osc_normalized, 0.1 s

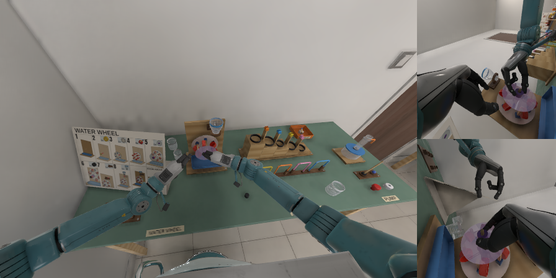R 534 -43 904, 70 49 -53, -1 74 67, 11, tips 16 28 124, 15 63 125, 7 45 63. L 478 50 960, 80 -44 -40, -8 59 -81, 24, tips 16 -19 125, 15 -74 125, 6 -44 74. Base. Head -6 46. Camera 122 -8 1446, 69 -7 -72, -10 -99 0

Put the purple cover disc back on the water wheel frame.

[0.000, 0.000, 0.000, 0.000, 0.000, 0.000, 0.75, 0.000, -0.009, 0.001, 0.000, 0.011, 0.001, 0.000, 0.000, 0.000, 0.000, 0.000, 0.000, 0.000, 0.000, 0.000, 0.49, 0.000, 0.000, 0.000, 0.000, 0.000, 0.000, 0.000, 0.000, 0.000, 0.000, 0.000, 0.000, 0.000, 0.000]
